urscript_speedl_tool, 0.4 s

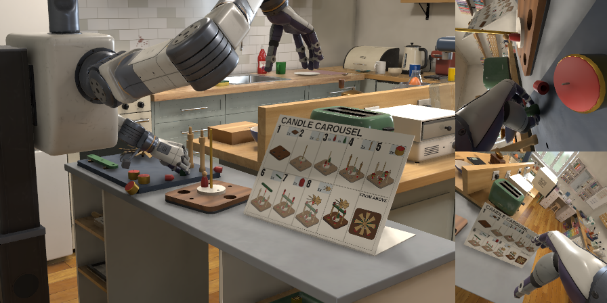R 137 128 1395, 0 100 0, 80 0 60, 96, tips 15 -12 123, 21 106 124, 4 106 125, -13 107 122, -28 104 102. L -149 531 1974, 40 68 61, -84 0 54, 11, tips 15 -27 124, 15 -63 125, 7 -44 70, -10 -40 62, -21 -40 56. Base. Camera 563, 0 23 97, 100 0 0

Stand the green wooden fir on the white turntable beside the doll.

speedl(in_tool([0.000, 0.000, 0.000, 0.00, 0.00, 0.00]), a=5) # right
rq_move(0) # right
set_thumb([0.000, 0.000, 0.000]) # right
set_index([0.000, 0.000, 0.000]) # right
set_middle([0.000, 0.000, 0.000]) # right
set_ring([0.000, 0.000, 0.000]) # right
set_little([0.000, 0.000, 0.000]) # right
speedl(in_tool([-0.007, 0.001, -0.008, 0.00, 0.00, 0.00]), a=5) # left
rq_move(255) # left
set_thumb([0.000, 0.000, 0.000]) # left
set_index([0.000, 0.000, 0.000]) # left
set_middle([0.000, -0.001, -0.010]) # left
set_ring([0.000, -0.002, -0.009]) # left
set_little([-0.002, -0.003, -0.008]) # left
set_base([0.000, 0.000, 0.000])
